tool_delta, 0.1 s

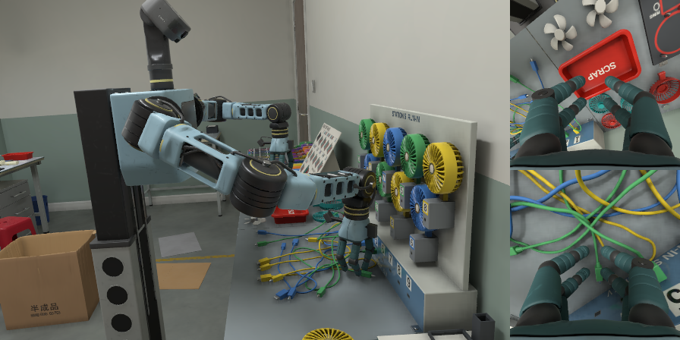R 221 465 910, -3 100 3, 68 0 73, 15, tips 19 -15 131, 19 16 131, -19 16 131, -19 -16 131. L 77 325 1383, 0 100 0, 49 0 87, 26, tips 18 21 131, 19 -21 131, -19 -21 131, -19 21 131. Base. Camera 1288, -1 22 98, 100 7 0

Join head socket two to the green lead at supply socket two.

R500492503500500498500t500500500i500500500r500500500 L500500500t500500500i500499500m500500500r500500500 B500500500
